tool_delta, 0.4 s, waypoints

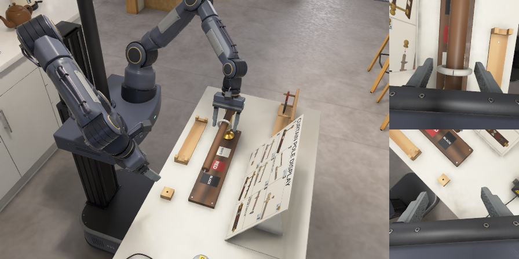R -115 760 649, 43 86 26, 51 0 -86, 90. L 139 859 944, -10 94 -33, -94 1 33, 70. Base. Camera 1022, 2 68 73, 100 -3 0

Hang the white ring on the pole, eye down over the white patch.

R500500500 L498501500500499500482 B500500500
